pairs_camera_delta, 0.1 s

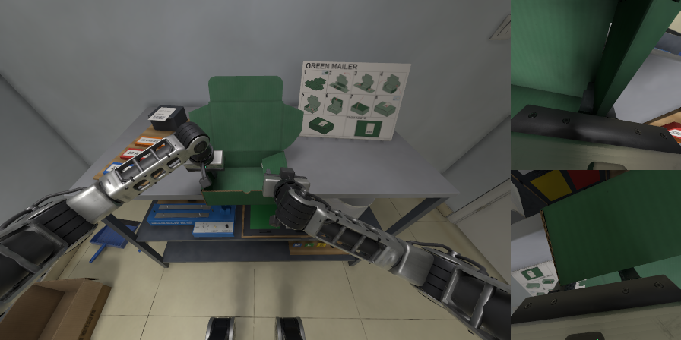R 75 12 527, -1 -30 95, -100 -8 -4, 60. L -149 15 592, 0 43 90, -100 1 -1, 9. Base. Head 0 46. Camera 452, 0 -70 -72

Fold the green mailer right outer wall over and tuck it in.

R: position x=-1 y=+3 z=+3 rotation rx=-4.0 ry=+0.7 rz=-2.1 grip=-1 | L: position x=+1 y=+8 z=+6 rotation rx=+1.0 ry=+0.4 rz=+0.3 grip=-5 | base forward=+0 left=+0 turn_left=+0.0 | head pan=+0.1 tilt=-0.1
